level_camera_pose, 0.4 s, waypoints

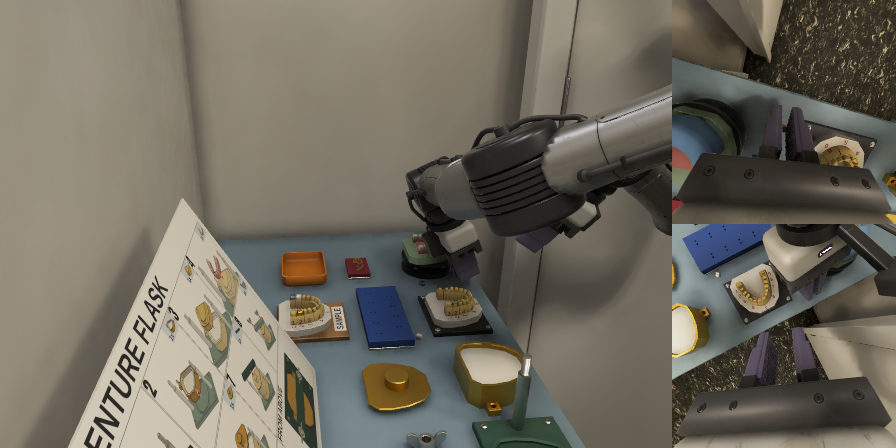R 292 361 797, -52 82 25, 24 -14 96, 22. L 220 462 881, 38 92 8, 21 0 -98, 9. Base. Camera 501, 0 39 92, 100 1 0
R573590449448582525524486596022 L555616470538592508521500402009 B500500500

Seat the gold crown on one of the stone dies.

L550603453538592508521500402006
